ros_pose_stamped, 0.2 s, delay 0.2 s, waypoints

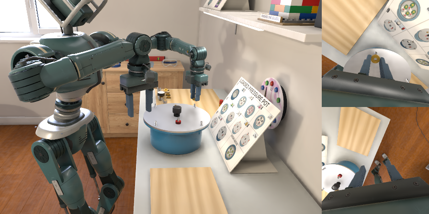R 444 -202 294, 0 0 -100, -51 -86 0, 58. L 509 263 185, -1 0 -100, 80 -60 -1, 25. Base. Camera 787 -902 635, -33 86 -39, 93 37 1
right_pose: {position: {x: 0.4440, y: -0.2024, z: 0.2942}, orientation: {x: -0.965, y: 0.263, z: 0.002, w: 0.001}}
right_gripper: {position: 0.0577}
left_pose: {position: {x: 0.5091, y: 0.2628, z: 0.1851}, orientation: {x: -0.895, y: -0.446, z: 0.003, w: 0.002}}
left_gripper: {position: 0.0245}
base: {forward: 0.0000, left: 0.0000, turn_left: 0.000}

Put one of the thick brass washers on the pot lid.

right_pose: {position: {x: 0.4441, y: -0.2026, z: 0.2950}, orientation: {x: -0.965, y: 0.263, z: 0.002, w: 0.001}}
left_pose: {position: {x: 0.5079, y: 0.2624, z: 0.1583}, orientation: {x: -0.896, y: -0.445, z: -0.002, w: 0.004}}
left_gripper: {position: 0.0002}
